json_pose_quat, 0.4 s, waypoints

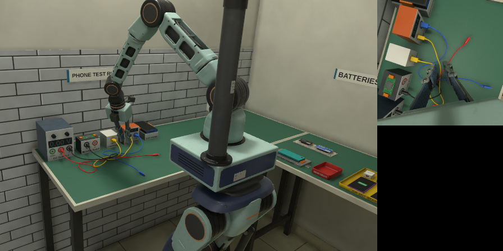R 553 75 96, 19 -29 -94, -85 -53 -1, 21. Base. Camera -620 714 657, 71 -61 -34, -63 -77 8
{"arm": {"position": [0.553, 0.075, 0.096], "rotation": [0.083, 0.861, -0.478, 0.155], "gripper": 0.021}, "base": [0.000, 0.000, 0.000]}

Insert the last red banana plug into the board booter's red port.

{"arm": {"position": [0.522, 0.015, 0.093], "rotation": [0.113, 0.734, -0.656, 0.134]}}
